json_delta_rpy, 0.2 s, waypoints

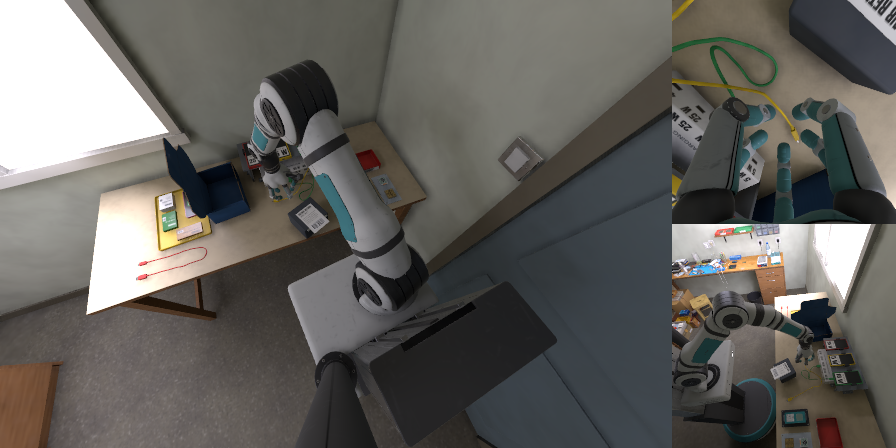R 597 105 921, -1 -9 -100, 7 99 -9, 44, tips 0 -30 147, 28 -10 146, 18 24 147, -18 24 146, -28 -9 147. Base. Camera 0 160 1692, 41 -21 -89, -44 -90 0

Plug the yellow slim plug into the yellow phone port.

{"arm": {"position": {"x": 0.0, "y": 4.3, "z": -1.4}, "rotation": {"roll": 0.7, "pitch": -0.3, "yaw": 0.7}, "thumb": {"thumb_x": 0.0, "thumb_y": -0.2, "thumb_z": 0.3}, "index": {"index_x": 0.1, "index_y": -0.1, "index_z": 0.0}, "middle": {"middle_x": 0.3, "middle_y": -0.2, "middle_z": 0.0}, "ring": {"ring_x": 0.0, "ring_y": -0.2, "ring_z": 0.0}, "little": {"little_x": -0.1, "little_y": 0.1, "little_z": 0.1}}, "base": {"forward": 0.1, "left": 0.0, "turn_left": 0.0}}
